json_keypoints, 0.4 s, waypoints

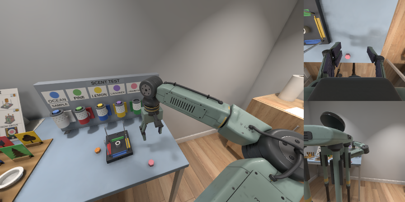R 577 -137 110, 1 -1 -100, 1 -100 1, 72. Base. Camera 242 -28 498, 82 -27 -51, -31 -95 0
{"arm": {"points": [575.4, -136.0, 229.5, 576.0, -91.2, 109.0, 577.2, -183.5, 110.0]}, "base": [0.0, 0.0, 0.000]}

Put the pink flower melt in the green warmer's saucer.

{"arm": {"points": [491.4, -105.2, 182.3, 490.5, -59.7, 62.1, 492.5, -152.0, 62.6]}}
